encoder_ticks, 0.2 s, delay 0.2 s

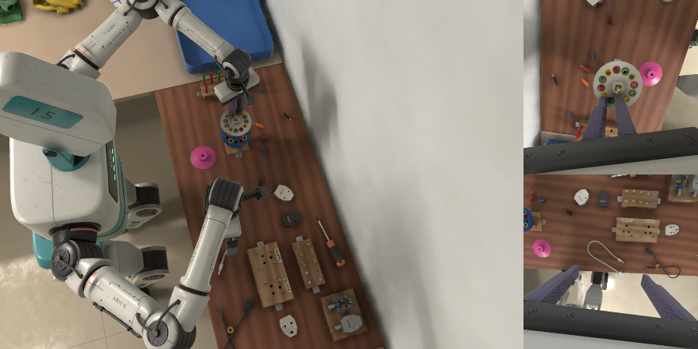R joints 119 45 -92 104 -65 103 -119, 410 -200 311, 0 0 -100, 0 -100 0, 128. L joints 113 37 -113 90 -72 81 -18, 505 202 178, 0 0 -100, -92 -40 0, 17. Torso joints 291. Base. Camera 366 -513 1514, 12 34 -93, 98 -19 6
3404,2561,997,3231,1306,3215,697,128,3330,2463,760,3069,1233,2974,1840,17,291,0,0,2048

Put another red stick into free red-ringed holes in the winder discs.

3404,2560,998,3231,1307,3215,698,128,3362,2514,762,3100,1240,3004,1865,17,291,0,0,2048
